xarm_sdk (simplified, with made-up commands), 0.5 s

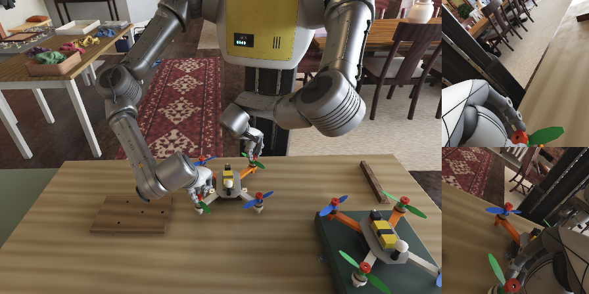R 459 -83 904, -1 0 -100, -100 3 1, 15, tips 16 34 134, 26 64 135, 6 67 135, -11 46 60. L 204 22 904, 0 0 -100, 97 -26 0, 13, tips 16 -36 134, 26 -66 135, 7 -65 134, -11 -47 60. Base. Camera 976 221 1532, -74 -31 -59, -37 93 -3
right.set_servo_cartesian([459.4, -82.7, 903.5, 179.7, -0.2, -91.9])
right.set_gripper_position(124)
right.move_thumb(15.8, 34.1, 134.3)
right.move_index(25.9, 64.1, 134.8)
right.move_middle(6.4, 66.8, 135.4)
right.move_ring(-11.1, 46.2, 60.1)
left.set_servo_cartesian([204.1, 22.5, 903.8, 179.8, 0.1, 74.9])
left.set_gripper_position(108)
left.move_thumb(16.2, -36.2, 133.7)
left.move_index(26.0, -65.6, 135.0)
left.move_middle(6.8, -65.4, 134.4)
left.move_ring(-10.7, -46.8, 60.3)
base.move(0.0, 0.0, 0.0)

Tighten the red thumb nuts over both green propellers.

right.set_servo_cartesian([459.2, -83.1, 903.4, 179.7, -0.2, -92.1])
right.set_gripper_position(254)
right.move_thumb(14.8, 26.1, 134.0)
right.move_index(25.1, 75.4, 134.9)
right.move_middle(6.7, 75.5, 135.4)
right.move_ring(-11.1, 44.7, 64.6)
left.set_servo_cartesian([203.6, 20.7, 904.4, 179.9, 0.1, 60.5])
left.set_gripper_position(0)
left.move_thumb(15.2, -51.1, 128.7)
left.move_index(23.8, -57.3, 132.1)
left.move_middle(6.3, -59.9, 131.9)
left.move_ring(-10.7, -46.1, 60.6)
